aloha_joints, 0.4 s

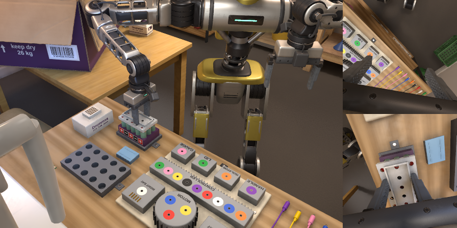R joints 87 86 -106 128 -102 76 -13, 305 -343 101, 0 0 -100, 82 -57 0, 45. L joints 111 33 -89 105 110 -97 74, 391 99 322, 0 0 -100, 0 100 0, 110. Torso joints 420. Base. Camera 1165 -178 797, -79 -5 -62, -8 100 1
[1.934, 0.574, -1.549, 1.834, 1.924, -1.699, 1.288, 1.00, 1.518, 1.505, -1.844, 2.227, -1.777, 1.318, -0.220, 0.41, 0.420, 0.000, 0.000, 0.000]

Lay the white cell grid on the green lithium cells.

[1.934, 0.574, -1.549, 1.834, 1.924, -1.699, 1.288, 1.00, 1.506, 1.498, -1.850, 2.220, -1.788, 1.304, -0.217, 0.36, 0.420, 0.000, 0.000, 0.000]
